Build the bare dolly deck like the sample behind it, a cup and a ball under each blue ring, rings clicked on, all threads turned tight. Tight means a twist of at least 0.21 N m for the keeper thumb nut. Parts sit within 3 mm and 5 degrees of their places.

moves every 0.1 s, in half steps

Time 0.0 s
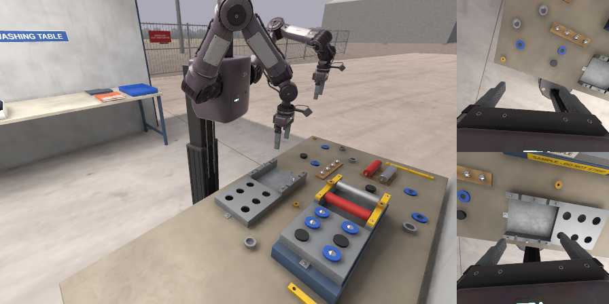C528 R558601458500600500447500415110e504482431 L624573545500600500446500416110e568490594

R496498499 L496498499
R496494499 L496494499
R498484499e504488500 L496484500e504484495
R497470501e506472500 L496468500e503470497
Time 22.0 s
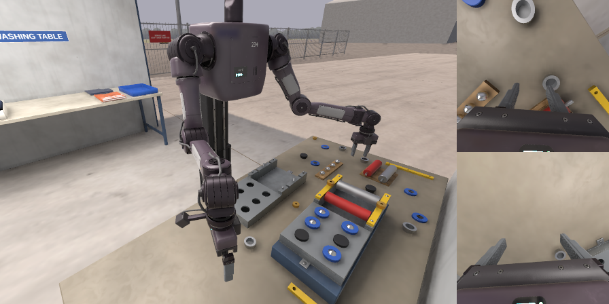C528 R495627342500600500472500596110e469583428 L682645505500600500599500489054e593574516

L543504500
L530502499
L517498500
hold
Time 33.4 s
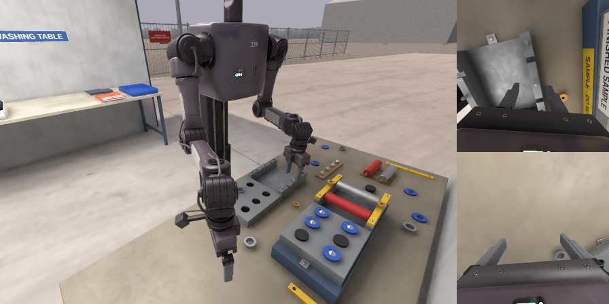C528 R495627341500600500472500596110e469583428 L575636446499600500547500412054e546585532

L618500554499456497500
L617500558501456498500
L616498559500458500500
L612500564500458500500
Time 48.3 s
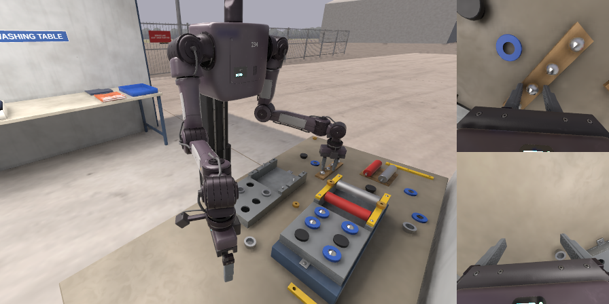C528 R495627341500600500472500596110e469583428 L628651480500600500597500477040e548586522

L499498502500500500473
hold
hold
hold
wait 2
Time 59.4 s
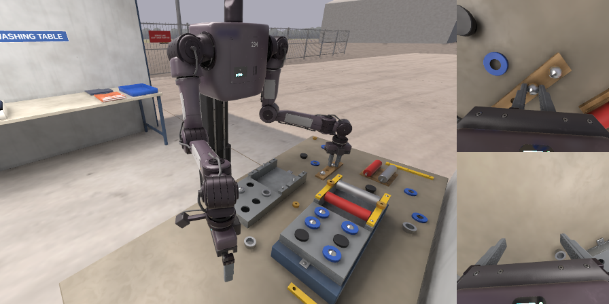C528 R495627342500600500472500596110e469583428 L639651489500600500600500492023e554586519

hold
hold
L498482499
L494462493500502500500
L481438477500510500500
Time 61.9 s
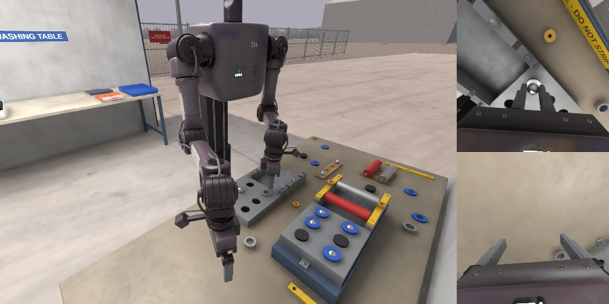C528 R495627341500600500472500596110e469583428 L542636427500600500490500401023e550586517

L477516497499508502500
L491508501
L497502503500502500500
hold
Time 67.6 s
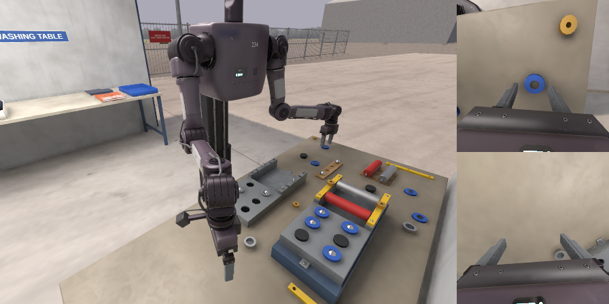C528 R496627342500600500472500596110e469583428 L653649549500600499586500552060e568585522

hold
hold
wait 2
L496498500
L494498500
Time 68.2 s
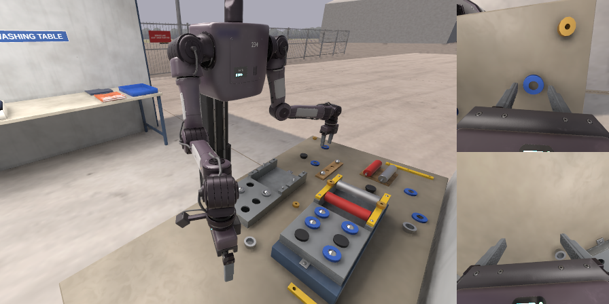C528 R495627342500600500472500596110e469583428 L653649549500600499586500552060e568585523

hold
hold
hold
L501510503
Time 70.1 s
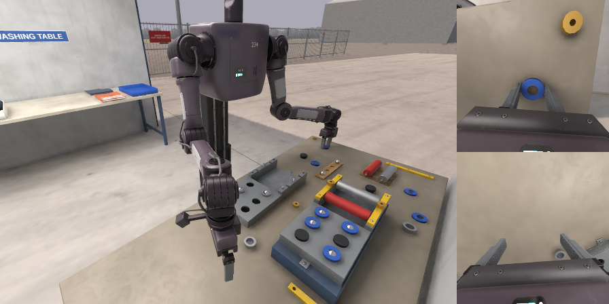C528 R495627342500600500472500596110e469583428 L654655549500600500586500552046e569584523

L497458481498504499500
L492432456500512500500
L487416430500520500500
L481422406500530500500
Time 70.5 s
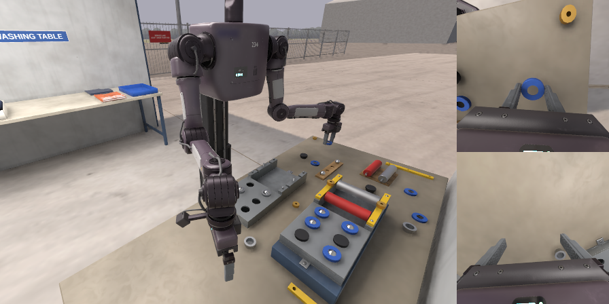C528 R496627342500600500472500596110e469583428 L653641540500600500590500544046e564585522

L476440387500536500500
L471464379499538502500
L467484379499540502500
L464496380500542500500
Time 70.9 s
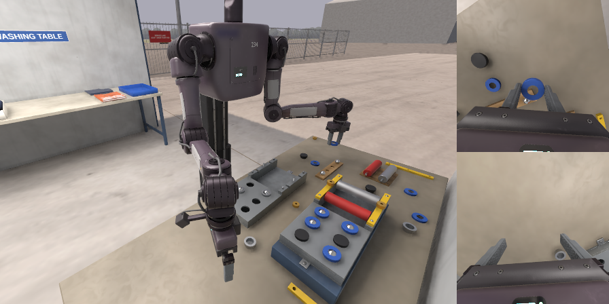C528 R495627341500600500472500596110e469583428 L647633514500600501599500517046e558586522

L459500382498542499500
L453500386497542501500
L446498388497544501500
L441498390500544500500
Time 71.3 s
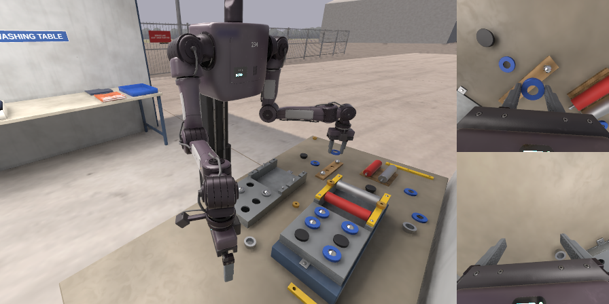C528 R495627341500600500472500596110e469583428 L637633489500600500599500484046e553586521

L436500395500544500500
L430498401498544499500
L422498404497546501500e486500492
L415500412499546502500e488500493
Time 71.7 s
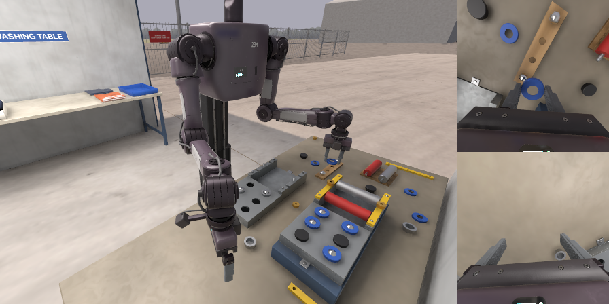C528 R495627341500600500472500596110e469583428 L622633466500600500588500452046e551586522

L410498417500546500500
L404498423498546499500
L398500431497546501500
L393504440499546502500
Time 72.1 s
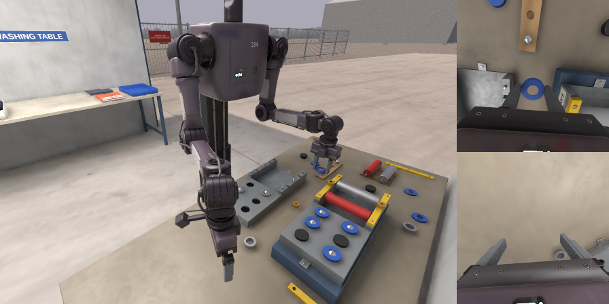C528 R495627341500600500472500596110e469583428 L601633448500600500566500425046e549586523

L389504445499546502500
L387506455499546502500
L384506462500546500500
L382508468500546500500
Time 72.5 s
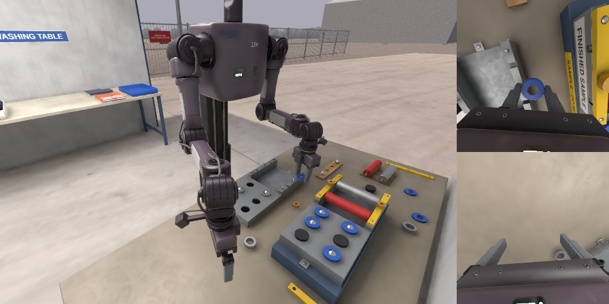C528 R495627341500600500472500596110e469583428 L576634437501600500535500406046e550586524

L379510473499546502500
L378510481499546502500
L377508485499546502500
L377506490499544502500
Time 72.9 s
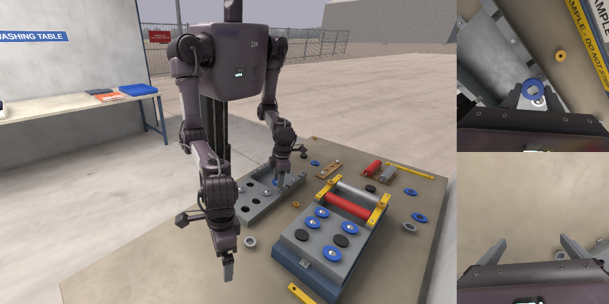C528 R495627341500600500472500596110e469583428 L552636433500600501505500400046e551586522

L379504497499544502500
L387504502500540500500
L397504504500534500500
L416502505499528502500
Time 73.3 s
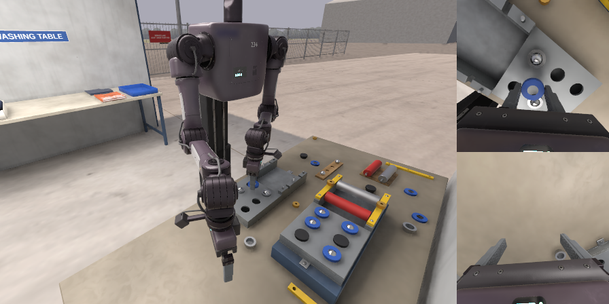C528 R495627341500600500472500596110e469583428 L524638432501600501471501404046e551586517

L436502504499522502500
L457502504499514502500
L474500505499508502500
L490500504
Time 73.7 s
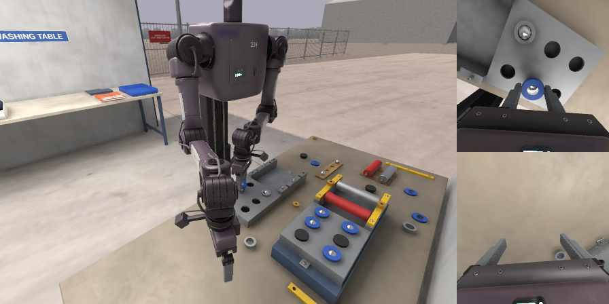C528 R495627341500600500472500596110e469583428 L513638432500600500459500409046e549586515

hold
L501498503
hold
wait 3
L502498505
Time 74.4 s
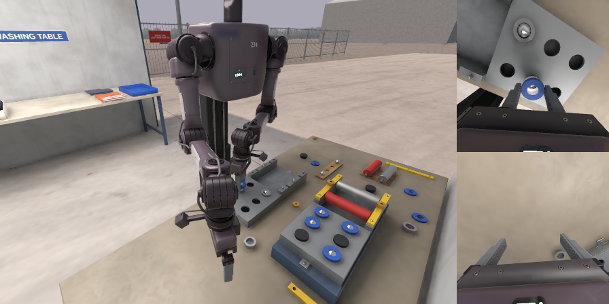C528 R495627341500600500472500596110e469583428 L513638432500600500459500409046e549586515

hold
hold
L501500503
hold
L499504502
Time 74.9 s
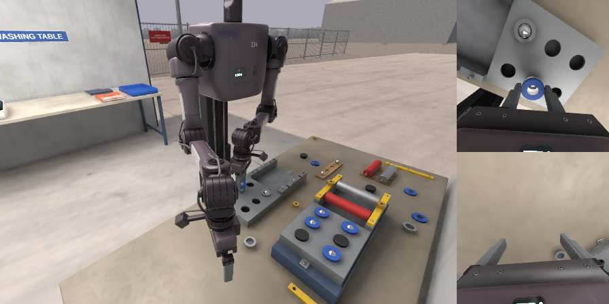C528 R495627341500600500472500596110e469583428 L513638432500600500459500409046e549586515

L499514502
L499522504
L500528504
L501524503
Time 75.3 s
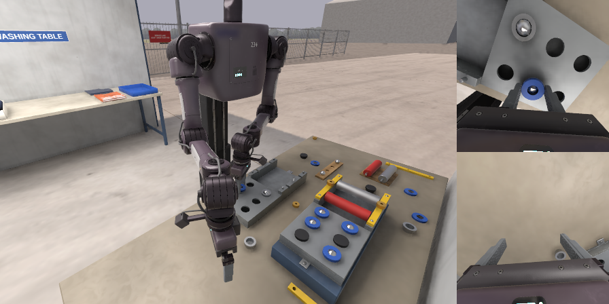C528 R495627341500600500472500596110e469583428 L513644433500600500459500409046e550586515

L501516503
L499508502
hold
hold
L501508503
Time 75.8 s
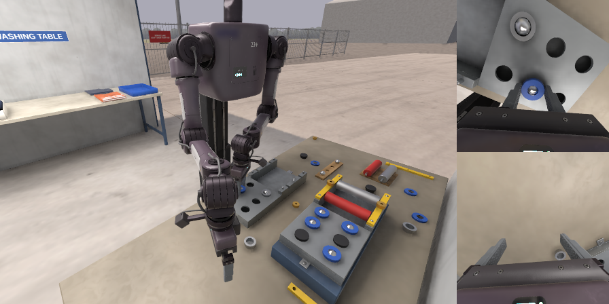C528 R495627341500600500472500596110e469583428 L513645432500600500459500409046e550586515

L501512503
L501516503
L500518504
L500520504
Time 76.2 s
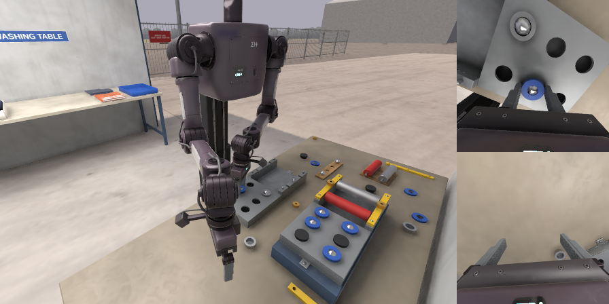C528 R495627342500600500472500596110e469582427 L513645432500600500459500409046e550586514

L501520503
hold
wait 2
R500486500
R500474500
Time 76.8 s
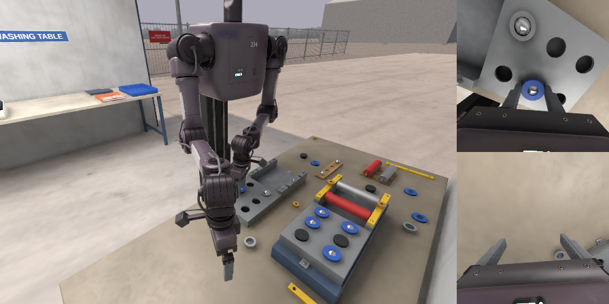C528 R495626342500600500472500596110e469582427 L513645432500600500459500409046e550586514

R500460500
R499450502
R499458502
R500474500
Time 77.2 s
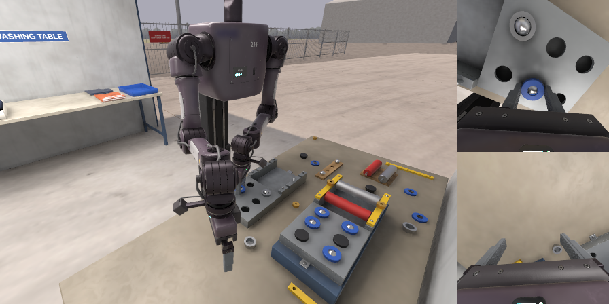C528 R495618342500600500472500596110e468582426 L513645432500600500459500409046e550586514

R500488500
hold
hold
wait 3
R503498499
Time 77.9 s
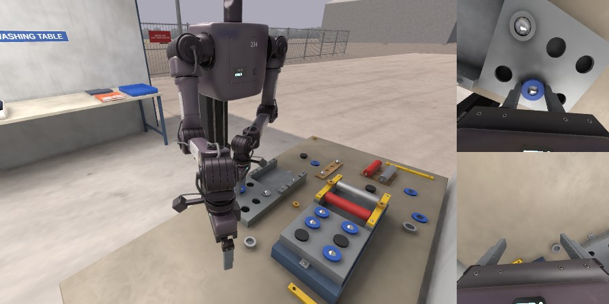C528 R495616342500600500472500596110e468582425 L513645432500600500459500409046e550586514

hold
R500500500
hold
hold
L501508503
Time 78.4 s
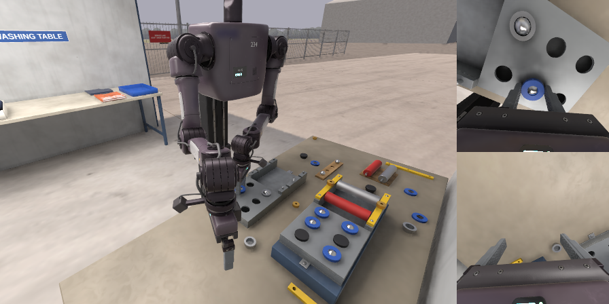C528 R495616341500600500472500596110e468582425 L513645432500600500459500409046e550586514

L501500503500500500510
L501498503
L501498503498500499500
hold
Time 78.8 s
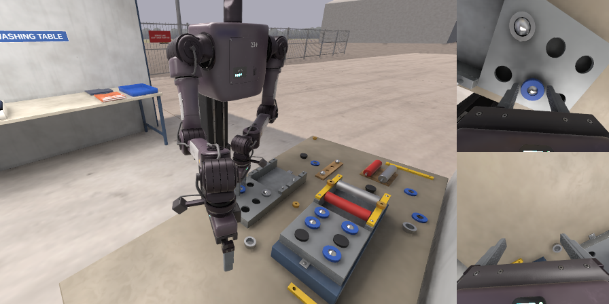C528 R495616341500600500472500596110e468582425 L513645432500600500459500409056e550586515

L500496504
L500486504
L499472502500498500500
L499456502
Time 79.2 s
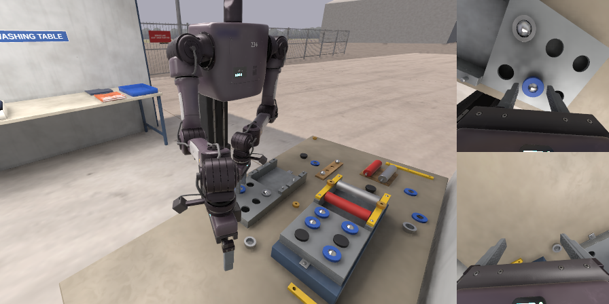C528 R495616341500600500472500596110e468582425 L513642432500600500459500409056e550586515

L499446502
L501456503e482498497
L501472503
L500486504
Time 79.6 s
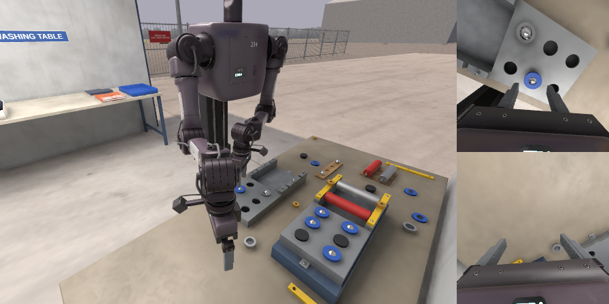C528 R495616341500600500472500596110e468582425 L513632432500600500460500409056e547586515

hold
L501500503
hold
hold
hold
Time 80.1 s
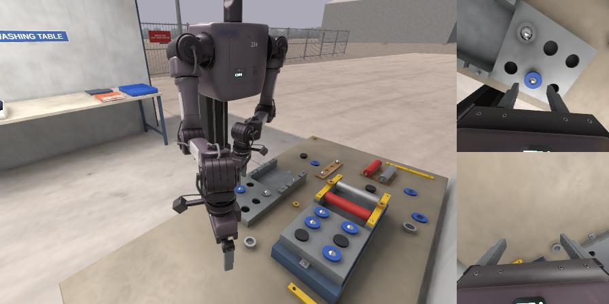C528 R495616341500600500472500596110e468582425 L513632432500600500460500408056e547586515

B500503500
B501513500
B502527499
B502540499
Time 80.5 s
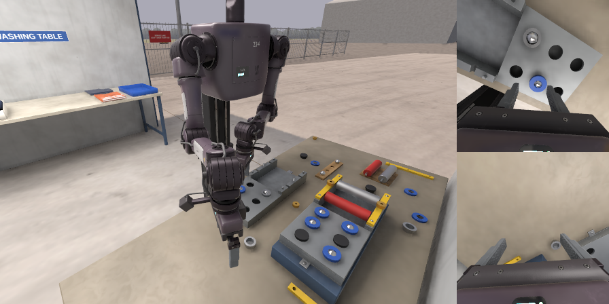C528 R500617345501600501473500596110e473582428 L518632436500600500459500409056e552586519

B502550499
B503558499
B503561499
B503560499
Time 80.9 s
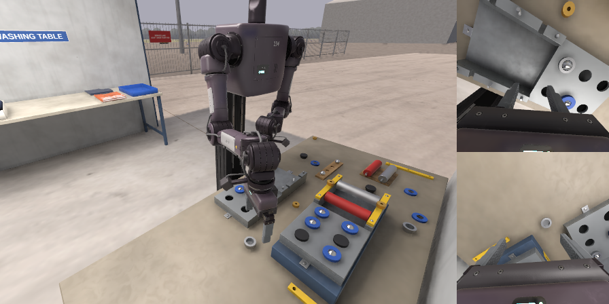C528 R522616361500600500473500596110e492582443 L540632452500600500459500409056e571586533

B503555499
B503548499
B502537499
B501525499
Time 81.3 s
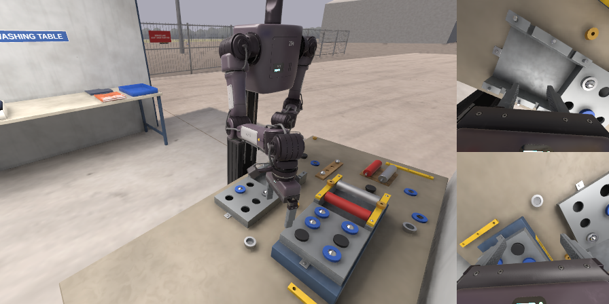C528 R538616372500600500473500596110e510582455 L556632463500600500459500409056e589586544

B500511500
hold
hold
hold
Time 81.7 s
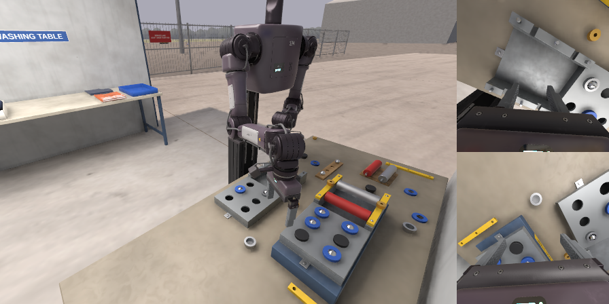C528 R538616372500600500473500596110e512582457 L556632463500600500459500409056e591586546

hold
hold
hold
hold
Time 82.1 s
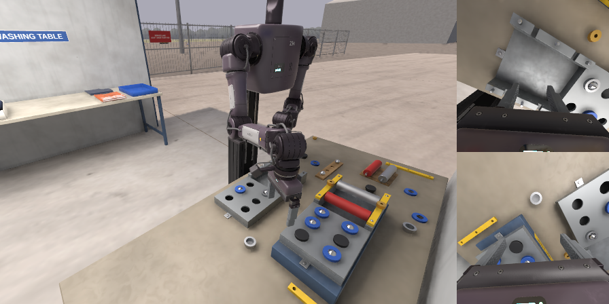C528 R539616373500600500473500596110e512582457 L557632464500600500459500409056e591586546

hold
hold
L514500501500496500496
L537498504500492500500
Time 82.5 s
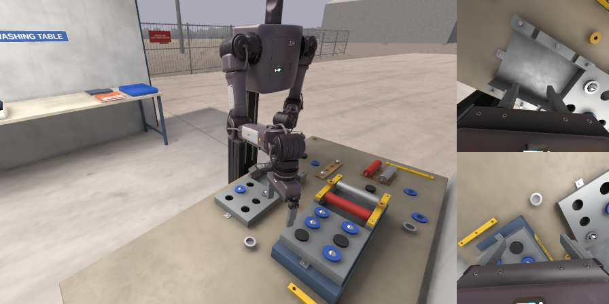C528 R538616372500600500473500596110e512582457 L559632463500600500461500408056e591586546

L567498505500484500500
L592500507500476500500
L616500507500470500500
L628498504498464499500
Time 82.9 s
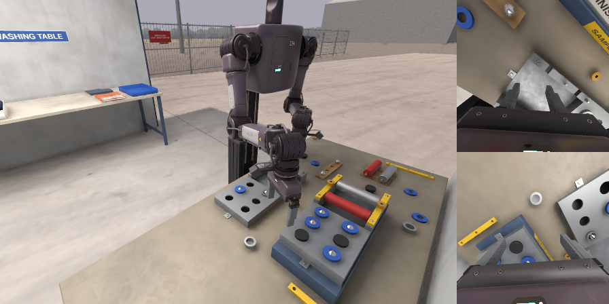C528 R539616373500600500473500596110e512582457 L581632464499600500479500402052e593586552

L630500504498462499500
L630502504501462498500
L630504504501462498500
L632504503500462500500
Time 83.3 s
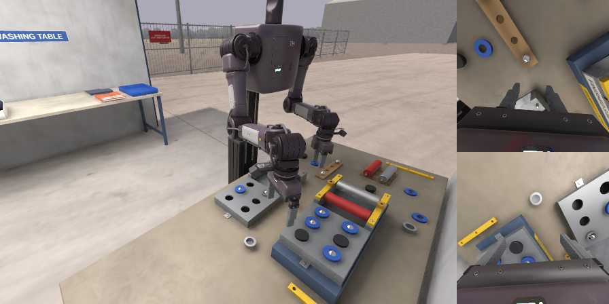C528 R538616372500600500473500596110e512582457 L609633465500600500509500400052e594586554

L631508505500462500500
L630510504501464498500
L630510504499466497500
L630510504498468499500
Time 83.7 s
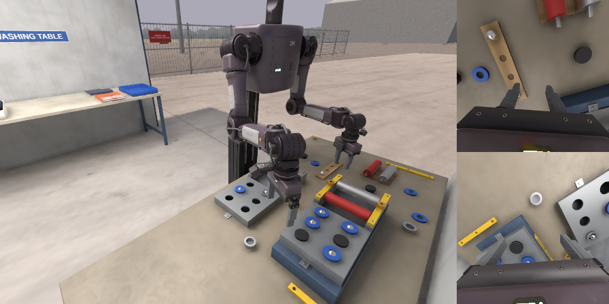C528 R538616372500600500473500596110e512582457 L635635465500600500532500405052e596586547

L630512504500472500500
L632510503501474498500
L632508503499476497500
L630508504499478497500
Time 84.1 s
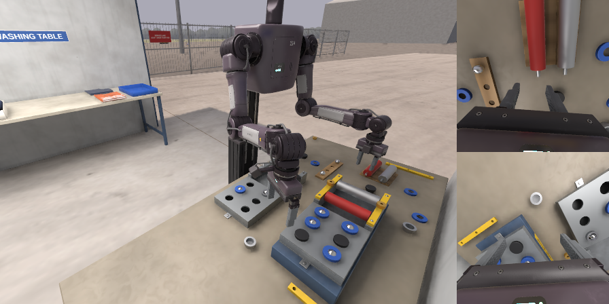C528 R539616372500600500473500596110e512582457 L663638466500600500551500414052e607584537

L621506503500480500500
L611504503500484500500
L594502503499488497500
L572500503499492497500
